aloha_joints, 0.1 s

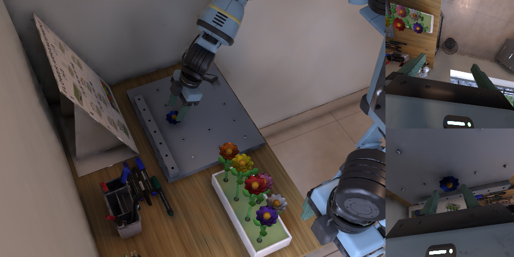R joints 87 60 -113 85 68 -36 40, 514 -440 79, 39 0 -92, 1 100 0, 54. L joints 119 35 -90 83 -75 103 -130, 501 208 466, 0 0 -100, 0 100 0, 110. Torso joints 509. Base. Camera 812 362 1178, -24 -53 -81, -91 41 -1
[2.081, 0.606, -1.569, 1.445, -1.312, 1.796, -2.271, 1.00, 1.513, 1.049, -1.971, 1.475, 1.189, -0.628, 0.698, 0.49, 0.509, 0.000, 0.000, 0.000]

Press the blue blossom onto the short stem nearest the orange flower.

[2.080, 0.605, -1.569, 1.444, -1.312, 1.796, -2.271, 1.00, 1.511, 1.049, -1.970, 1.477, 1.180, -0.628, 0.705, 0.49, 0.509, 0.000, 0.000, 0.000]
